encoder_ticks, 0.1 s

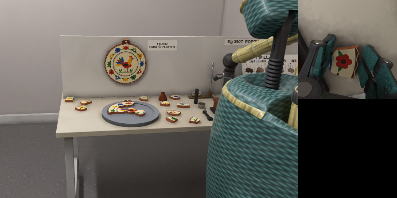R joints 143 50 8 95 -56 -57 -22, 713 -564 27, 0 1 -100, 55 -84 -1, 50. Torso joints 488. Base. Camera -505 822 711, 76 -53 -36, -56 -83 4
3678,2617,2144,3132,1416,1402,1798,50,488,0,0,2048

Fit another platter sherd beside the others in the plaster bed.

3708,2616,2145,3131,1424,1371,1794,43,488,0,0,2048
